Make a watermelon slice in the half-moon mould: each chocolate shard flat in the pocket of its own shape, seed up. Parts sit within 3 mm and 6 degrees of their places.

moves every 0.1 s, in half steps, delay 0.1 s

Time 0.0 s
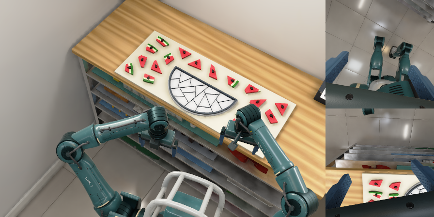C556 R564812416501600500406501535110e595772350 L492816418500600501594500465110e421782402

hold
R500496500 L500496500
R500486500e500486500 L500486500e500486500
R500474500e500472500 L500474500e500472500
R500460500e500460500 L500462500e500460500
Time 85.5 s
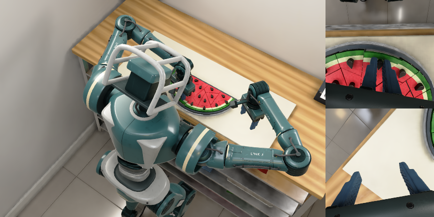C556 R585844464500600500463500593070e605788391 L520867510500600500436500577011e458794548

L500508500
hold
hold
L500500500500500500509
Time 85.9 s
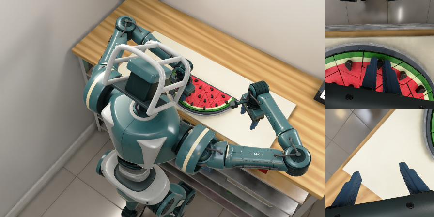C556 R585844464500600500463500593070e605788391 L520868510500600500436500577011e458795549

hold
hold
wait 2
L500498500
L500484500
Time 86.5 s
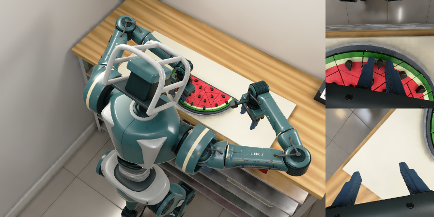C556 R585844464500600500463500593070e605788391 L520868510500600500436500577020e458795548

L500464500
L494452506
L483448514
L460450533500500500540
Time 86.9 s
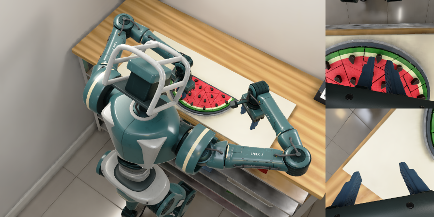C556 R586844464500600500463500593070e605788391 L519861510500600500436500577020e457792549

L432452554500500500540e405472511
L412458570500500500540e377478507
L406466576500500500540e368490498
L403470578e369500487
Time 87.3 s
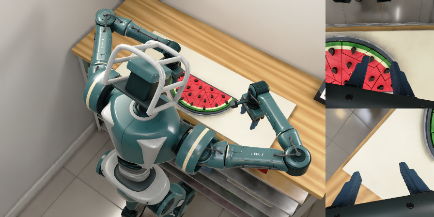C556 R585844464500600500463500593070e605788391 L505851522501600500436500577043e439787550

L403472578e376506477
L409472576e386508471
L418474570
L432480556
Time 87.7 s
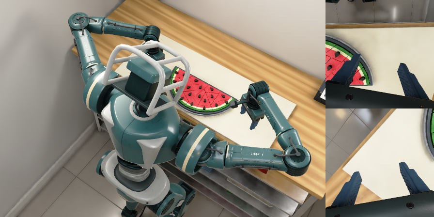C556 R585844464500600500463500593070e605788391 L485845538501600500436500577070e412788546

L458488534
L480494517
hold
hold
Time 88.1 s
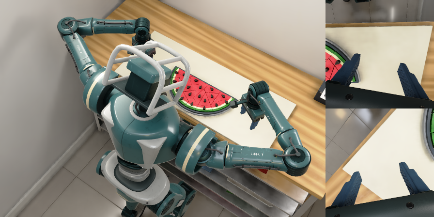C556 R585844464500600500463500593070e605788391 L477843544500600500436500577070e401790542

hold
hold
hold
hold
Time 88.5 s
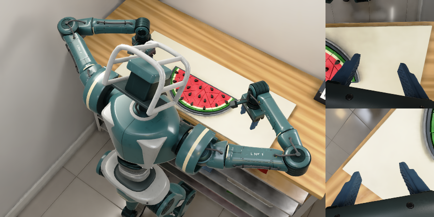C556 R585844464500600500463500593070e605788391 L477843544500600500436500577070e401790542

hold
hold
hold
hold
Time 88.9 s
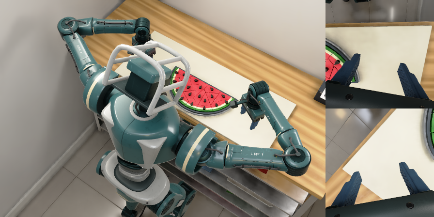C556 R585844464500600500463500593070e605788391 L477843544500600500436500577070e402790542

done
